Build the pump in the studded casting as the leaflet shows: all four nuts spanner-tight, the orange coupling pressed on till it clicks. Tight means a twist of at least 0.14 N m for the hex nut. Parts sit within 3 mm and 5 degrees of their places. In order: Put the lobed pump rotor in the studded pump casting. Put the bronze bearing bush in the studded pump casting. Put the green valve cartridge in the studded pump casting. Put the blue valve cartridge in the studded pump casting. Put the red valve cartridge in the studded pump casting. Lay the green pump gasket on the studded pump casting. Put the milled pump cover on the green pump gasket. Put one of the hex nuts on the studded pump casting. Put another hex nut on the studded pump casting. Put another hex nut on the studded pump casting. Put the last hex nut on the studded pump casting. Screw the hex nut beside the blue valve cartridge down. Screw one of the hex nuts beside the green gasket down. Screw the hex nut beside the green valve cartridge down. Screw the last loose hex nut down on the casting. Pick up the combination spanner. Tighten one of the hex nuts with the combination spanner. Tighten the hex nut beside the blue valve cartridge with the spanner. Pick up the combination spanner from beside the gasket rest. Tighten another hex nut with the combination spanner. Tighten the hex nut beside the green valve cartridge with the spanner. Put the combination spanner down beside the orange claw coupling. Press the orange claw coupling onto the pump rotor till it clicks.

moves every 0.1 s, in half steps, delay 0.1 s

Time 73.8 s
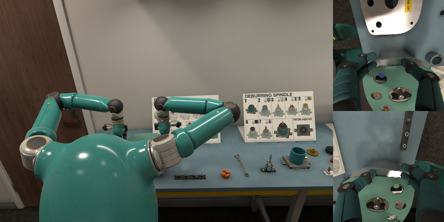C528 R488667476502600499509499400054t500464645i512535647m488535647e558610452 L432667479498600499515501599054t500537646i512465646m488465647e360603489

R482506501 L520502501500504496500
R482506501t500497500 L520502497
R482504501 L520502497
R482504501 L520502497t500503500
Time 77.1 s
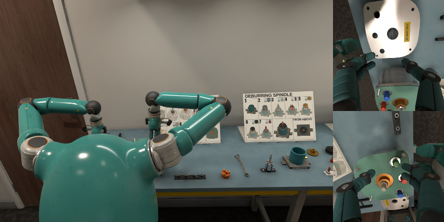C528 R476660476498600498477498403058t500461645i512536647m488537646e551608461 L403668479499600499518501598058t500539645i512463646m488462647e332605479

R448494501500568500500 L394502498
R446494499500568500500 L394504500500500500500
R446494499500568500500e454482533 L396508500502498500500
R446494501500568500500 L402524498
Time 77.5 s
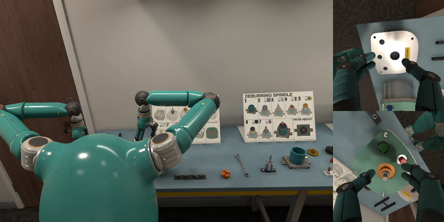C528 R464658476498600499432498427058t500461645i512536647m488537646e541606470 L380669478500600499517501599058t500539645i512463646m488462647e311603460

R448494501500568502500 L414540497
R448496501500568502500 L444558499500500500500
R448494501500568500500 L476566501
R448494501500568500500 L494556502
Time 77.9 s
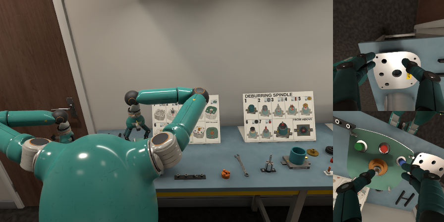C528 R452657476498600500405498470058t500461645i512536647m488537646e530603477 L364679478500600499516501599058t500539645i512463646m488462647e301603443

R446494501500568500500e445476519 L500542500
R446494499500568500500e447474515 L502526500
R448494499500568502500 L500514500
R448500499500568502500
